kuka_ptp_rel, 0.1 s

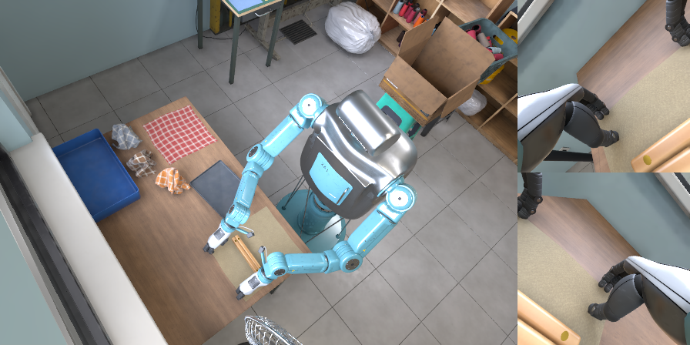R joints 54 6 -43 68 10 -70 40, 641 -85 15, -1 0 -100, 100 -2 -1, 36, tips 16 21 124, 21 72 125, 4 72 125. L joints 52 10 -39 70 12 -69 33, 645 124 15, -1 0 -100, -100 1 1, 35, tips 16 -21 125, 21 -72 126, 4 -72 125. Torso joints 256. Base. Camera 948 261 1505, -39 -31 -87, -78 61 13

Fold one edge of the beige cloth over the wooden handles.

R: GRIP(36.5)
L: GRIP(36.8)
L: SET_thumb({thumb_x -0.3, thumb_y -0.6, thumb_z -1.1})
